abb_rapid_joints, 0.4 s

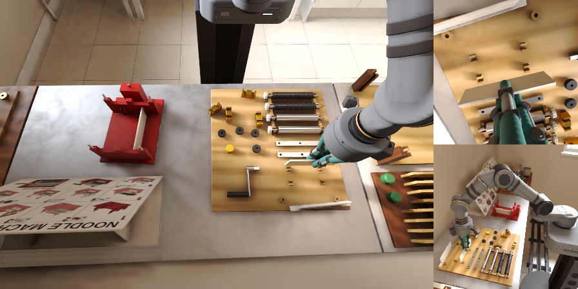R joints -14 -11 46 86 -15 56 -19, 596 216 91, -1 -1 -100, 49 -87 0, 10. Torso joints 768. Base. Camera 765 -77 632, -37 3 -93, 3 100 2
MoveAbsJ [-14.0,-10.9,46.3,86.3,-15.1,56.3,-19.4], vmax, fine, tool0;
g_MoveTo 10.3;
Set_torso [767.7];
Set_base [0.0,0.0,0.0];

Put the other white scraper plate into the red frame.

MoveAbsJ [-13.8,-10.8,46.0,86.6,-14.9,56.1,-19.6], vmax, fine, tool0;
g_MoveTo 6.5;
Set_base [0.0,-3.8,0.0];
